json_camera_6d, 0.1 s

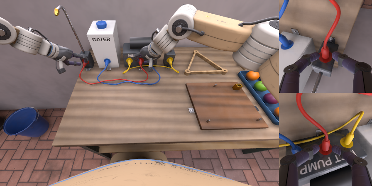R 14 -170 600, -32 4 95, -94 -17 -31, 25, tips 0 -21 145, 0 21 146. L -304 -161 594, 27 4 96, -94 23 26, 25, tips 0 21 145, 0 -20 146. Base. Head -2 54. Camera 1318, 0 -58 -82
{"right": {"position": [0.014, -0.170, 0.600], "rotation": [-0.146, 0.985, -0.089, -0.937, -0.167, -0.305], "gripper": 0.025, "thumb": [0.000, -0.021, 0.145], "index": [0.000, 0.021, 0.146]}, "left": {"position": [-0.304, -0.161, 0.594], "rotation": [0.212, 0.972, -0.098, -0.938, 0.231, 0.259], "gripper": 0.025, "thumb": [0.000, 0.021, 0.145], "index": [0.000, -0.020, 0.146]}, "base": [0.000, 0.000, 0.000], "head": [-0.037, 0.950]}

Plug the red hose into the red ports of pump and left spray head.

{"right": {"position": [0.027, -0.169, 0.557], "rotation": [-0.129, 0.987, -0.094, -0.949, -0.150, -0.276], "gripper": 0.071, "thumb": [0.000, -0.044, 0.146], "index": [0.000, 0.044, 0.146]}, "left": {"position": [-0.316, -0.160, 0.549], "rotation": [0.196, 0.975, -0.102, -0.949, 0.214, 0.231], "gripper": 0.072, "thumb": [0.000, 0.044, 0.145], "index": [0.000, -0.044, 0.147]}, "base": [0.000, 0.000, 0.000], "head": [-0.036, 0.950]}
